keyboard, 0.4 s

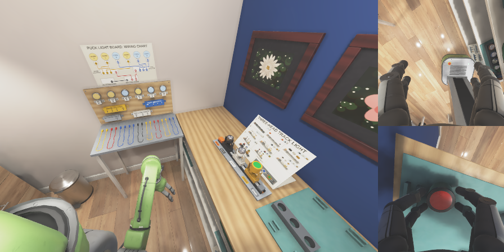R 778 755 -47, 0 100 1, -80 1 -61, 57, tips 19 -36 146, 18 37 147, -18 37 147, -18 -37 147. L -162 717 317, 0 100 0, 98 0 -22, 126, tips 18 74 147, 18 -74 147, -18 -74 147, -18 74 147. Base. Camera 795, 0 62 79, 100 0 0

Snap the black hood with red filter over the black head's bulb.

R> x14 thumb 0 8 1 index 0 -7 0 middle 0 -7 0 ring 0 8 0
